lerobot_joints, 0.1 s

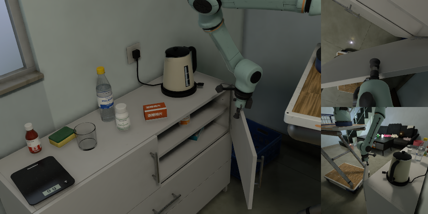R joints -4 87 -32 108 121 42 33, 609 -193 637, 16 8 -98, 44 -90 0, 40. Camera 253 963 1430, 44 -73 -52, -87 -49 -6
{"j1.pos": -4.1, "j2.pos": 86.6, "j3.pos": -31.5, "j4.pos": 107.5, "j5.pos": 120.8, "j6.pos": 42.1, "j7.pos": 33.3, "grip.pos": 100}

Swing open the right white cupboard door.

{"j1.pos": -1.4, "j2.pos": 88.0, "j3.pos": -32.6, "j4.pos": 111.5, "j5.pos": 125.3, "j6.pos": 45.8, "j7.pos": 29.6, "grip.pos": 100}
